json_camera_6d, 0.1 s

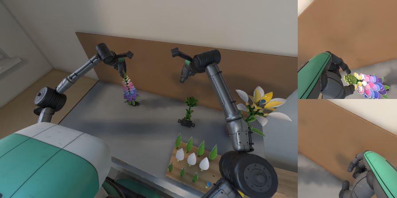R 158 -103 644, -21 56 80, 26 -76 59, 11, tips 17 28 106, 17 66 108, 6 43 74, -10 40 66, -21 39 59. L -145 -147 773, 10 65 75, -6 76 -65, 14, tips 12 -27 124, 18 -67 125, 7 -44 69, -10 -41 62, -22 -40 56. Base. Camera 761, -10 -64 -76
{"right": {"position": [0.158, -0.103, 0.644], "rotation": [-0.943, -0.333, -0.010, 0.263, -0.760, 0.594], "gripper": 0.011, "thumb": [0.017, 0.028, 0.106], "index": [0.017, 0.066, 0.108], "middle": [0.006, 0.043, 0.074], "ring": [-0.010, 0.040, 0.066], "little": [-0.021, 0.039, 0.059]}, "left": {"position": [-0.145, -0.147, 0.773], "rotation": [0.993, -0.020, -0.113, -0.058, 0.761, -0.646], "gripper": 0.014, "thumb": [0.012, -0.027, 0.124], "index": [0.018, -0.067, 0.125], "middle": [0.007, -0.044, 0.069], "ring": [-0.010, -0.041, 0.062], "little": [-0.022, -0.040, 0.056]}, "base": [0.000, 0.000, 0.000]}

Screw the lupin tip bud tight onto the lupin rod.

{"right": {"position": [0.157, -0.103, 0.644], "rotation": [-0.943, -0.333, -0.010, 0.263, -0.760, 0.594], "gripper": 0.012, "thumb": [0.017, 0.028, 0.106], "index": [0.017, 0.066, 0.108], "middle": [0.006, 0.043, 0.074], "ring": [-0.010, 0.040, 0.065], "little": [-0.021, 0.039, 0.059]}, "left": {"position": [-0.145, -0.147, 0.773], "rotation": [0.993, -0.020, -0.113, -0.058, 0.761, -0.647], "gripper": 0.001, "thumb": [0.016, -0.038, 0.122], "index": [0.016, -0.056, 0.123], "middle": [0.007, -0.044, 0.068], "ring": [-0.010, -0.041, 0.063], "little": [-0.021, -0.040, 0.056]}, "base": [0.000, 0.000, 0.000]}
